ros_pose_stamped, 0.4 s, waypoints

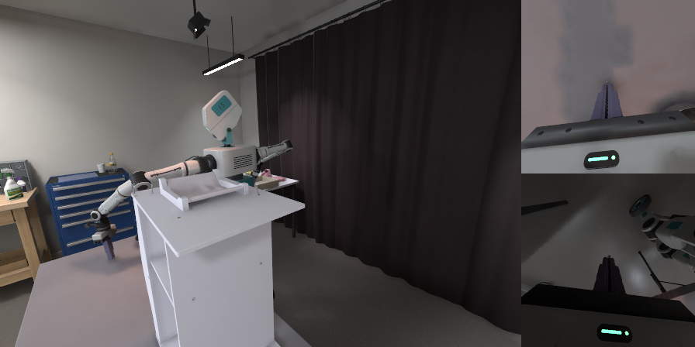R 248 -422 138, 16 25 -95, -58 80 12, 2. L 344 671 17, -4 -3 -100, 68 -73 0, 2. Base. Camera -995 980 703, 61 -76 -22, -78 -62 -3
right_pose: {position: {x: 0.2481, y: -0.4216, z: 0.1377}, orientation: {x: -0.297, y: 0.943, z: 0.098, w: 0.114}}
right_gripper: {position: 0.0024}
left_pose: {position: {x: 0.3445, y: 0.6706, z: 0.0167}, orientation: {x: 0.931, y: 0.365, z: -0.023, w: 0.009}}
left_gripper: {position: 0.0023}
base: {forward: 0.0000, left: 0.0000, turn_left: 0.000}

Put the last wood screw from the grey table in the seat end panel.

right_pose: {position: {x: 0.2477, y: -0.4219, z: 0.1379}, orientation: {x: -0.297, y: 0.943, z: 0.096, w: 0.118}}
right_gripper: {position: 0.0004}
left_pose: {position: {x: 0.3158, y: 0.6313, z: 0.0239}, orientation: {x: 0.931, y: 0.364, z: -0.021, w: 0.008}}
left_gripper: {position: 0.0004}
base: {forward: 0.0001, left: 0.0000, turn_left: 0.000}
